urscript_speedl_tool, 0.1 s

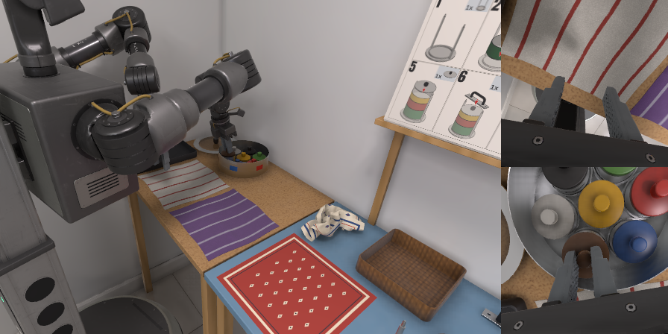R -64 537 1087, 20 97 16, 62 0 -78, 16. L -279 511 895, 5 100 7, 80 0 -60, 46. Base. Camera 1418, 2 49 87, 100 -5 0

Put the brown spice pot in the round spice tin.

speedl(in_tool([-0.013, 0.000, 0.050, 0.00, 0.00, 0.00]), a=5) # right
rq_move(255) # right
speedl(in_tool([0.000, 0.000, 0.000, 0.00, 0.00, 0.00]), a=5) # left
rq_move(148) # left
set_base([0.000, 0.000, 0.00])
